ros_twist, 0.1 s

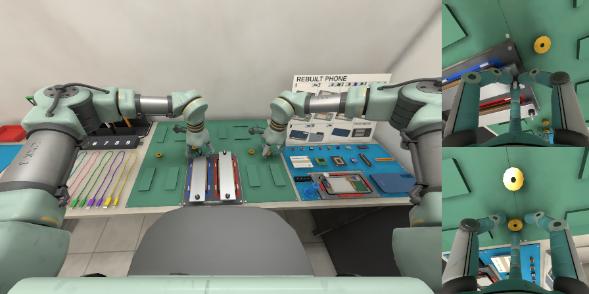R 524 -210 16, 0 0 -100, 79 -62 0, 38, tips 0 -27 146, 23 13 146, -23 14 146. L 501 86 30, 0 0 -100, 98 18 0, 11, tips 0 14 132, 12 -7 132, -11 -7 132. Base. Head 0 48. Camera 106 -1 521, 67 0 -75, 0 -100 0

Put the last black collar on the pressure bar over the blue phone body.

right_twist: {linear: {x: 0.000, y: 0.000, z: 0.000}, angular: {x: 0.00, y: 0.00, z: 0.00}}
right_gripper: {position: 0.032}
right_thumb: {thumb_x: 0.000, thumb_y: 0.047, thumb_z: 0.000}
right_index: {index_x: -0.037, index_y: -0.020, index_z: -0.002}
right_middle: {middle_x: 0.036, middle_y: -0.020, middle_z: -0.002}
left_twist: {linear: {x: 0.000, y: 0.000, z: 0.000}, angular: {x: 0.00, y: 0.00, z: 0.00}}
left_gripper: {position: 0.000}
left_thumb: {thumb_x: 0.000, thumb_y: 0.019, thumb_z: 0.009}
left_index: {index_x: 0.017, index_y: -0.011, index_z: 0.018}
left_middle: {middle_x: -0.013, middle_y: -0.007, middle_z: 0.017}
cmd_vel: {linear: {x: 0.000, y: 0.000}, angular: {z: 0.00}}
head: {pan: 0.00, tilt: 0.00}
